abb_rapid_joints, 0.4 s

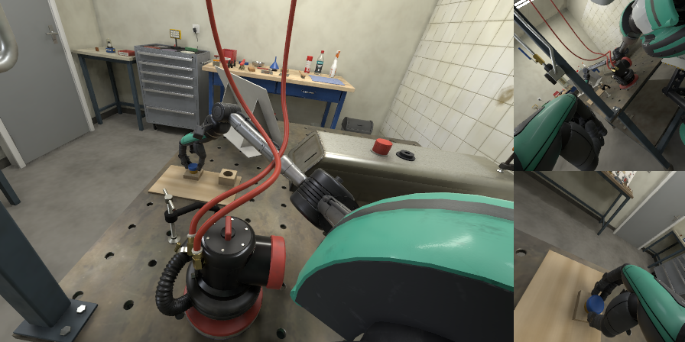R joints 56 48 -22 67 64 -71 -21, 637 -423 47, 1 1 -100, 95 31 1, 23, tips 15 25 124, 24 63 126, 6 64 125, -10 40 60, -21 40 55. L joints 56 109 -46 111 -15 77 94, 346 315 218, 5 -42 -91, -9 90 -42, 0, tips 21 -44 80, 17 -47 124, 6 -44 74, -10 -40 66, -22 -38 60. Torso joints 223. Base. Head -50 28. Camera 125 -70 443, 49 -68 -55, -76 -64 11
T_ROB_R: MoveAbsJ [55.6,47.7,-22.1,67.1,64.0,-70.7,-21.4], vmax, fine, tool0;
T_ROB_R: g_MoveTo 23.2;
T_ROB_R: Set_thumb [14.7,25.2,124.1];
T_ROB_R: Set_index [24.2,63.2,125.6];
T_ROB_R: Set_middle [5.8,63.5,125.0];
T_ROB_R: Set_ring [-9.5,40.4,60.4];
T_ROB_R: Set_little [-20.6,39.6,54.7];
T_ROB_L: MoveAbsJ [55.7,109.0,-45.9,111.2,-15.4,77.2,94.1], vmax, fine, tool0;
T_ROB_L: g_MoveTo 0.0;
T_ROB_L: Set_thumb [20.7,-44.0,80.2];
T_ROB_L: Set_index [17.3,-47.1,124.3];
T_ROB_L: Set_middle [6.0,-43.6,74.0];
T_ROB_L: Set_ring [-10.4,-40.0,66.1];
T_ROB_L: Set_little [-21.9,-38.3,59.9];
Set_torso [223.2];
Set_base [0.0,0.0,0.0];
Set_head [-50.0,27.9];

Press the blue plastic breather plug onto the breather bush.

T_ROB_R: MoveAbsJ [55.7,50.2,-19.8,70.1,66.3,-73.0,-21.7], vmax, fine, tool0;
T_ROB_R: g_MoveTo 7.4;
T_ROB_R: Set_thumb [18.7,56.0,113.2];
T_ROB_R: Set_index [21.1,46.2,119.7];
T_ROB_R: Set_middle [5.5,49.9,118.9];
T_ROB_R: Set_ring [-10.5,41.3,57.1];
T_ROB_R: Set_little [-20.8,40.0,52.2];
T_ROB_L: MoveAbsJ [55.7,109.1,-45.9,111.3,-15.4,77.1,94.1], vmax, fine, tool0;
T_ROB_L: Set_thumb [20.7,-44.0,80.1];
T_ROB_L: Set_index [16.9,-48.4,125.0];
T_ROB_L: Set_middle [6.0,-42.9,73.3];
T_ROB_L: Set_ring [-10.5,-40.1,66.1];
T_ROB_L: Set_little [-22.1,-38.7,60.3];
